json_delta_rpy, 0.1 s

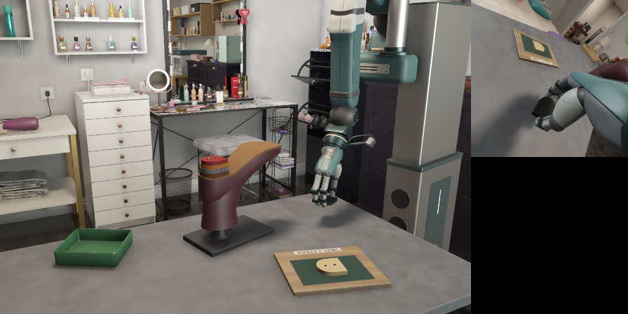R -54 434 62, 0 0 -100, -22 97 0, 45, tips 15 16 124, 21 75 126, 4 76 125. Base. Camera -730 1303 473, 75 -61 -26, -63 -77 -1

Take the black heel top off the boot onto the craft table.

{"arm": {"position": {"x": 0.2, "y": 0.2, "z": -10.7}, "grip": 0.31}}
